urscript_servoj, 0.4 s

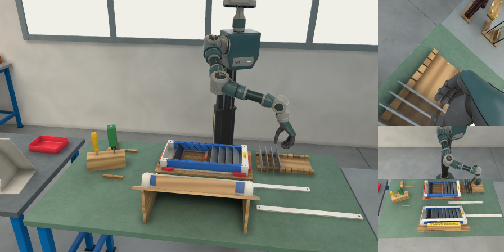R joints 68 13 -86 66 -105 64 164, 577 49 125, -13 -32 -94, 35 87 -34, 22, tips 12 22 124, 21 59 126, 4 60 126, -13 68 121, -28 70 109. Torso joints 880. Base. Camera 1876 -787 926, -87 23 -43, 26 97 0
servoj([1.1926, 0.2337, -1.5088, 1.1479, -1.8245, 1.1117, 2.8633])
rq_move(196)
set_thumb([0.012, 0.022, 0.124])
set_index([0.021, 0.059, 0.126])
set_middle([0.004, 0.060, 0.126])
set_ring([-0.013, 0.068, 0.121])
set_little([-0.028, 0.070, 0.109])
set_torso([0.880])
set_base([0.000, 0.000, 0.0000])

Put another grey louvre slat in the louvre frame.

servoj([1.1847, 0.2242, -1.5107, 1.1302, -1.8268, 1.1026, 2.8556])
set_ring([-0.013, 0.068, 0.122])
set_base([0.000, 0.000, 0.0001])
